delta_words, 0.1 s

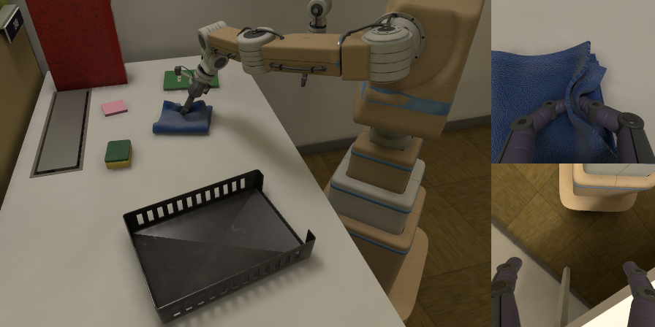R 240 599 1232, 0 100 0, -50 0 -87, 126, tips 0 -74 146, 0 74 147. L -204 649 1063, -49 87 10, 14 -4 99, 4, tips 0 13 142, 0 -8 142. Camera 672, 0 64 77, 100 0 0

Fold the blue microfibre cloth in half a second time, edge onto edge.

R right 0i500500500 L right 0 tipaway 0 close 4t500480491i500527485
